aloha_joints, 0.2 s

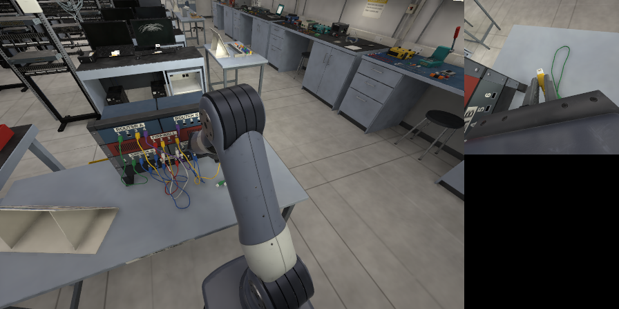R joints -9 40 91 -60 48 110, 584 -59 178, 37 -60 -71, -85 -52 -1, 13. Torso joints 525. Base. Head -20 45. Camera 18 126 753, 66 -24 -71, -34 -94 0
[-0.166, 0.695, 1.581, -1.055, 0.841, 1.922, 0.12, 0.525, 0.000, 0.000, 0.000, -0.351, 0.785]

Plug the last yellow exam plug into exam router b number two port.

[-0.189, 0.621, 1.612, -1.070, 0.778, 1.808, 0.00, 0.525, 0.000, 0.000, 0.000, -0.350, 0.785]
